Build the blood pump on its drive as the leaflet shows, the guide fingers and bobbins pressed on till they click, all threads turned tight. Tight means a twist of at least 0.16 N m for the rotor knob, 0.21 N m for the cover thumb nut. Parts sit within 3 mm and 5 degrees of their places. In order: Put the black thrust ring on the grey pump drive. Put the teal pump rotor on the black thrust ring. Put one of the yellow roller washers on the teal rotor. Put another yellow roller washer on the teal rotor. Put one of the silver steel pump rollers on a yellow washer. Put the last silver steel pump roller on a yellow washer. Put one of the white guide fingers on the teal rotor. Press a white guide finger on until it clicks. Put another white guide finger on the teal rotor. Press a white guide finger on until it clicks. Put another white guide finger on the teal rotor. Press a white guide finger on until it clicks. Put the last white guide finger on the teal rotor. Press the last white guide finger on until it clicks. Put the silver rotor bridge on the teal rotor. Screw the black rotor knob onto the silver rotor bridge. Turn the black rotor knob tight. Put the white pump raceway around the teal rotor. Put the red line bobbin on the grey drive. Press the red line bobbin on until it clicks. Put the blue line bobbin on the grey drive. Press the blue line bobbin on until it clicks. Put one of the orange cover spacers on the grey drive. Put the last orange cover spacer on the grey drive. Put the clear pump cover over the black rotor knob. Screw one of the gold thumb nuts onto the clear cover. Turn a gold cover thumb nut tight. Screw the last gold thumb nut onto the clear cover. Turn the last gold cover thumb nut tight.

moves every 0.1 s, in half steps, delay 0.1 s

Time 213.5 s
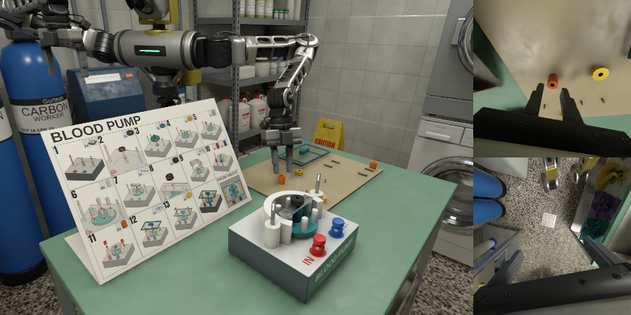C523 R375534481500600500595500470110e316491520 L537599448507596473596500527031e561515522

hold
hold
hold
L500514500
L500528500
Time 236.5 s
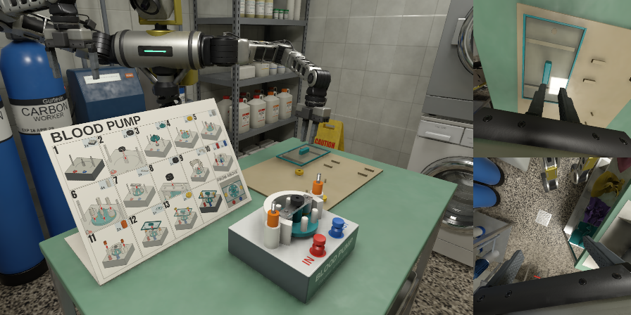C523 R386534471500600500599500486110e321491499 L565593497490599491566500425023e547521568

L500514508e504478496
L500506500e508482492
Le508484490
hold
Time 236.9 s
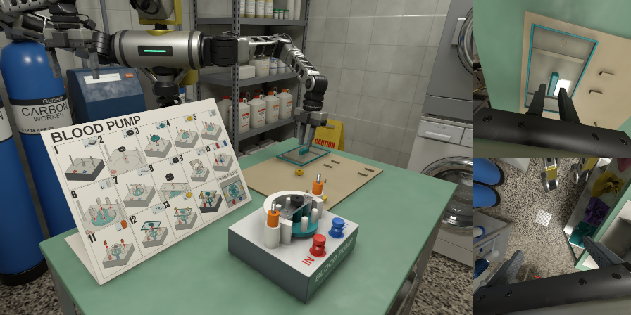C523 R386534471500600500599500486110e320491499 L564597501490599491568500427023e547515568

hold
hold
hold
L500514500e508490490
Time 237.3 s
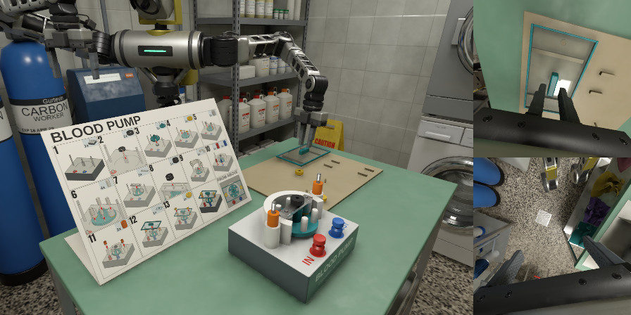C523 R386534471500600500599500486110e320491499 L565597501490599491568500427023e547514568

L500526500e513480482
L500528498e513486484
L500522498e512490486
L500514500e508490490
